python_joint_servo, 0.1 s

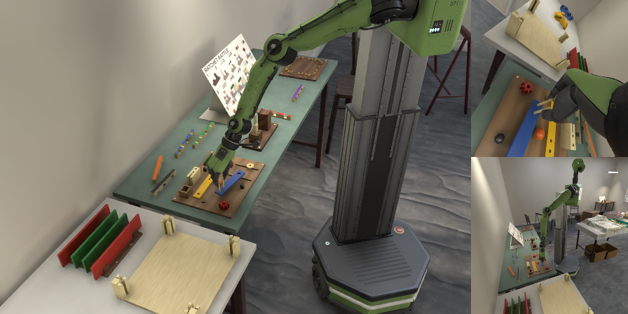R joints -45 52 51 -4 85, 39 -684 81, -20 -9 -98, 64 -77 -6, 12, tips 15 27 124, 15 65 126, 7 44 66, -10 41 57. Torso joints 906. Base. Camera 1268 -816 1131, -78 12 -61, 19 98 -5
arm.servo_j([-0.782, 0.907, 0.891, -0.064, 1.476])
arm.gripper.move(0.012)
arm.move_thumb(0.015, 0.027, 0.124)
arm.move_index(0.015, 0.065, 0.126)
arm.move_middle(0.007, 0.044, 0.066)
arm.move_ring(-0.010, 0.041, 0.057)
torso.move(0.906)
base.move(0.000, 0.000, 0.000)

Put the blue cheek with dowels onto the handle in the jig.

arm.servo_j([-0.890, 0.995, 1.110, -0.279, 1.644])
arm.gripper.move(0.000)
arm.move_thumb(0.016, 0.038, 0.122)
arm.move_index(0.016, 0.054, 0.123)
arm.move_middle(0.007, 0.045, 0.064)
arm.move_ring(-0.010, 0.042, 0.055)
